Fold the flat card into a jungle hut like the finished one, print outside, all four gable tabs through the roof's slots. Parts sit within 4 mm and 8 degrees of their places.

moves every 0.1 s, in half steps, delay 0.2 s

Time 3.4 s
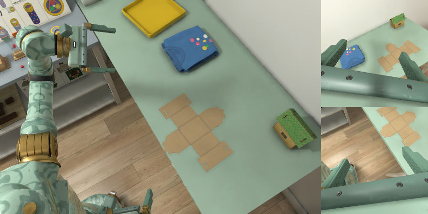C564 R467688278510574567596476513110e497674186 L455657380591539514497540409110e376701388

hold
L498498500
B502499502
R498498500 B505498504
B508497507
B511496508
L500500500 B513495510
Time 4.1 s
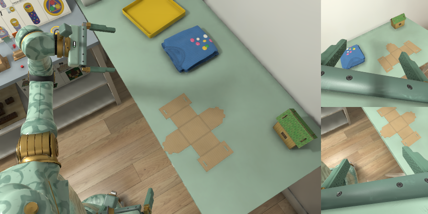C564 R468688279509574567596476513110e499674186 L456657380591539515498540409110e376701387

B515495512
B517494514
R500500500 B519493516
B521492518
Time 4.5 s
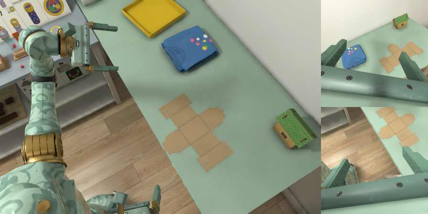C564 R473688281507574567596476516110e506674189 L457657382590539518501540409110e378701387

B523492519
B524491520
B526490521
B527490522
